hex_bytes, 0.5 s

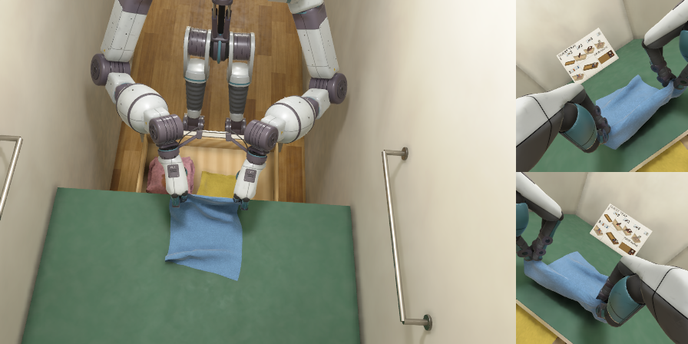R -88 1473 651, 7 99 -9, 12 -10 -99, 0, tips 18 40 152, 26 60 154, 6 62 154. L 102 1473 649, -6 99 -8, 12 9 99, 0, tips 20 -44 152, 31 -53 152, 6 -57 152. Base. Camera 2385, 10 88 46, 99 -11 0

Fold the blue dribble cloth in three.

8186BE8F27D97FD7FEFFF80080080080080080080080080081493E8EC8237FB800FFF800800800800800800800800800800800800
